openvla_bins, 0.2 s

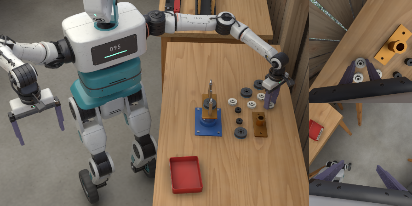R -380 102 1484, 2 71 70, -89 33 -31, 128. L 541 4 2062, 2 71 71, -76 47 -45, 40. Camera 2301, -2 -71 -70

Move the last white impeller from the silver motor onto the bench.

128 128 128 128 128 128 255 128 129 130 128 128 128 116
